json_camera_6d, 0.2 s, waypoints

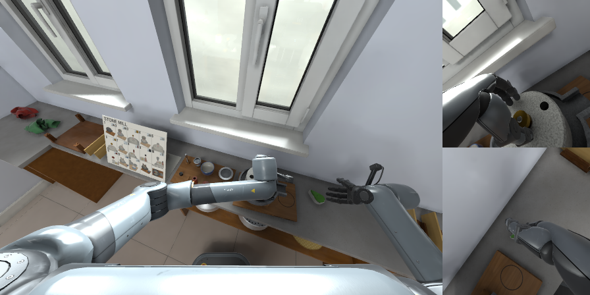R 456 174 641, -64 -1 77, 68 46 57, 9, tips 71 87 86, 30 109 119, 6 116 126, -18 110 120. L 187 116 678, 3 65 76, -26 74 -62, 58, tips 20 -8 124, 27 -82 125, 6 -82 125, -13 -40 66. Base. Head 0 50. Camera 782, 0 -64 -77
{"right": {"position": [0.456, 0.174, 0.641], "rotation": [0.361, -0.886, 0.291, 0.679, 0.464, 0.569], "gripper": 0.009, "thumb": [0.071, 0.087, 0.086], "index": [0.030, 0.109, 0.119], "middle": [0.006, 0.116, 0.126], "ring": [-0.018, 0.110, 0.120]}, "left": {"position": [0.187, 0.116, 0.678], "rotation": [0.965, 0.179, -0.194, -0.262, 0.739, -0.621], "gripper": 0.058, "thumb": [0.020, -0.008, 0.124], "index": [0.027, -0.082, 0.125], "middle": [0.006, -0.082, 0.125], "ring": [-0.013, -0.040, 0.066]}, "base": [0.000, 0.000, 0.000], "head": [0.002, 0.873]}

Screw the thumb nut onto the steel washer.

{"right": {"position": [0.455, 0.173, 0.641], "rotation": [0.361, -0.886, 0.291, 0.679, 0.464, 0.569], "gripper": 0.009, "thumb": [0.071, 0.087, 0.086], "index": [0.029, 0.109, 0.119], "middle": [0.006, 0.116, 0.126], "ring": [-0.018, 0.110, 0.120]}, "left": {"position": [0.179, 0.117, 0.677], "rotation": [0.964, 0.180, -0.195, -0.263, 0.737, -0.623], "gripper": 0.058, "thumb": [0.016, -0.008, 0.124], "index": [0.027, -0.083, 0.125], "middle": [0.006, -0.082, 0.125], "ring": [-0.013, -0.040, 0.066]}, "base": [0.000, 0.000, 0.001], "head": [0.005, 0.872]}
